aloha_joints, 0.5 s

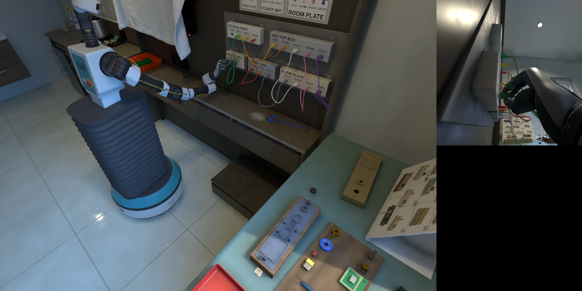R joints 46 12 38 -123 -84 135, 622 -443 998, 39 -92 9, -33 -5 94, 3, tips 13 38 123, 25 55 126, 3 56 125, -10 43 56, -22 42 51. Torso joints 267. Base. Camera -493 -1312 1643, 53 51 -68, 64 -77 -7
[0.794, 0.209, 0.658, -2.154, -1.469, 2.362, 0.03, 0.013, 0.038, 0.123, 0.025, 0.055, 0.126, 0.003, 0.056, 0.125, -0.010, 0.043, 0.056, -0.022, 0.042, 0.051, 0.267, 0.000, 0.000, 0.000]

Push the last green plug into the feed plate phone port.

[0.831, 0.209, 0.586, -2.171, -1.473, 2.392, 0.00, 0.020, 0.073, 0.105, 0.018, 0.034, 0.116, 0.005, 0.037, 0.115, -0.010, 0.043, 0.056, -0.021, 0.042, 0.051, 0.267, 0.000, 0.000, 0.000]
